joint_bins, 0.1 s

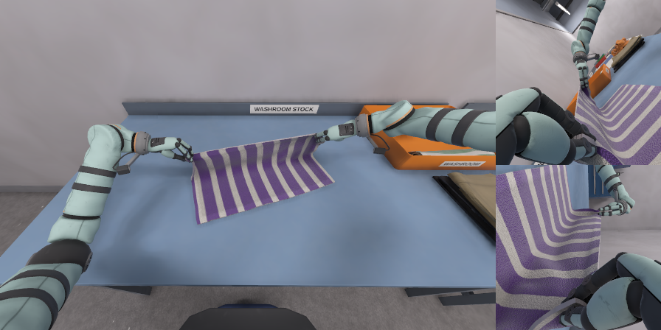R joints 101 74 -106 79 -16 48 30, 640 -249 925, 60 25 -76, -22 97 14, 0, tips 12 32 105, 18 43 106, 4 41 106. L joints 44 37 2 88 129 -98 -25, 554 183 919, 10 -53 -84, -16 82 -54, 0, tips 13 -35 105, 18 -42 105, 3 -40 106. Torso joints 176. Base. Head 0 36. Camera 192 0 1291, 67 0 -74, 0 -100 0

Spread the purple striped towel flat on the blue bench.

123 123 131 123 131 125 125 2 128 128 128 128 128 128 128 128 128 131 126 127 118 127 127 122 0 128 128 128 128 128 128 128 128 128 128 128 128 128 128 128
